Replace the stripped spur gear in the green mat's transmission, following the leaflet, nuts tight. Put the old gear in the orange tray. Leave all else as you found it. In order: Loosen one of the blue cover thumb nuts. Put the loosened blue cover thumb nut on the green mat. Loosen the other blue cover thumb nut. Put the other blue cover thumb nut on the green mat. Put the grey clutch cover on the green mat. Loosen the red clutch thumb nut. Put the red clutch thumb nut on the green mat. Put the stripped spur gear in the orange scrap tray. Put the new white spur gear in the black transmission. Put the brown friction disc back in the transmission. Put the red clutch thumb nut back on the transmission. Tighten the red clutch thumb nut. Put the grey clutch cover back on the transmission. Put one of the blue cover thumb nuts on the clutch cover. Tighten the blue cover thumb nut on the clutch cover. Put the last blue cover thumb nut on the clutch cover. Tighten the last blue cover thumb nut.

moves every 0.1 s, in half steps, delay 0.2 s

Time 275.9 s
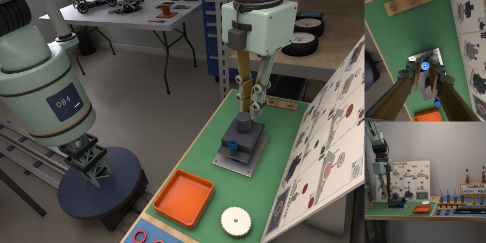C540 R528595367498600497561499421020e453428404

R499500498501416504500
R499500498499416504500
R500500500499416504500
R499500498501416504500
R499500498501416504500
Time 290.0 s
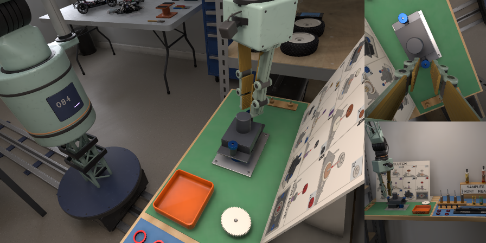C540 R529592367498600497457502590029e452426404

R500498500498580499500
R500498500498580499500
R501498502499580498500
R500500500499580496500
R500504500499580496500
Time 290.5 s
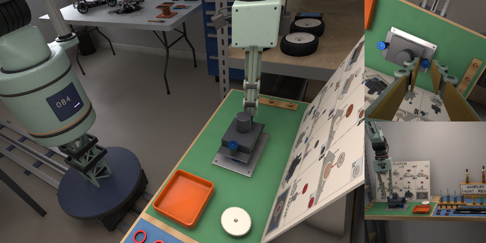C540 R528592367498600497535504594029e452426404

R498506501499580498500
R499504498499580498500
R500502500498580499500
R500502500498580499500
R500504500499580496500
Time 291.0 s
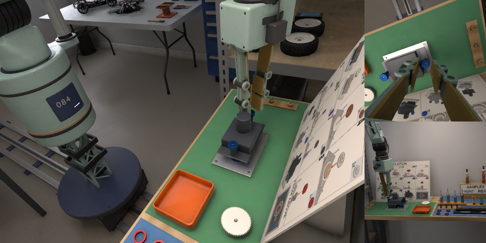C540 R528592366498600497589503546029e452426404

R500504500499580496500
R500504500499580498500
R502504499499580498500
R500504500498580499500
R498502501497580497500
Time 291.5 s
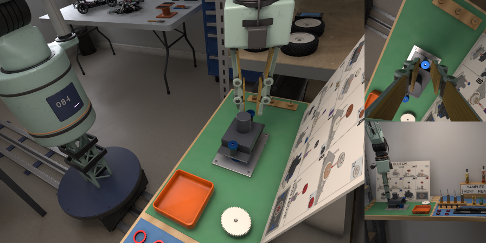C540 R528593367498600497598501482029e452427404

R501504502497580497500
R500504500499580496500
R502504499499580498500
R500502500499580498500
R500504500499580498500
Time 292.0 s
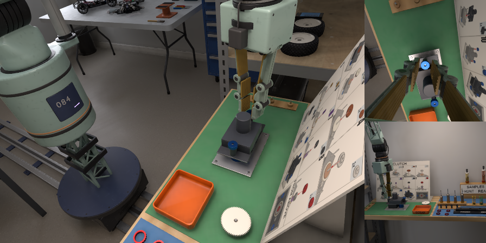C540 R528594367498600497556498417029e453427404

R500502500499580496500
R499502498497574497500
R500500500498548499500
R501500502500518500500
hold
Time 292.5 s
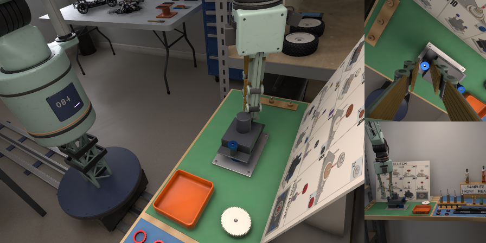C540 R528595366498600497490497401029e453427403

hold
R500498500500496500471
R500498500500488500500
R500500500501462502500
R500500500501434502500
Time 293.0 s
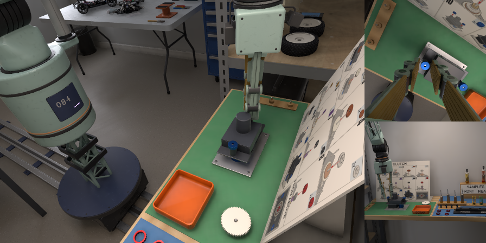C540 R528595367498600497488497401029e453427403

R499500498501418502500
R500500500501414502500
R500500500501416504500
R500500500501416504500
R500500500501416502500
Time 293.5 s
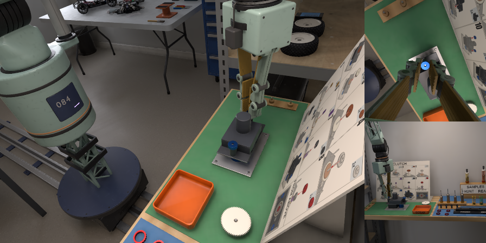C540 R528595367499600497549498413020e453427404

R500500500503416503500
R502500499503416503500
R500500500501416504500
R500500500501416502500
R500500500501416504500
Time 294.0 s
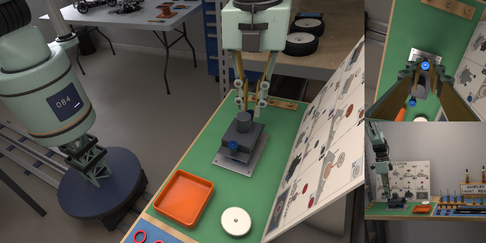C540 R528595367499600498596501471019e453427403

R500500500501416504500
R500500500501416504500
R500500500499416504500
R500500500501416504500
R500500500501416504500
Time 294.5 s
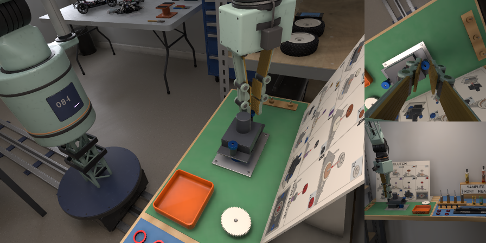C540 R528595367499600497592502538019e452427403

R500500500501416502500
R500500500499416504500
R500500500501416504500
R500500500501418504500
R499500498501418502500
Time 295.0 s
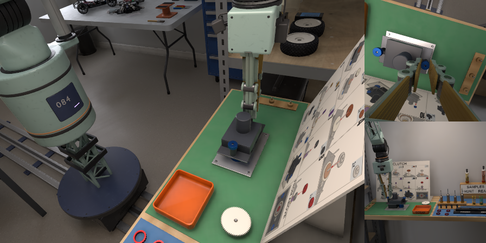C540 R528595367499600497533503594019e453427403

R500500500501416502500
R500500500501416504500
R500500500501416504500
R499500498501416502500
R499500498502416501500
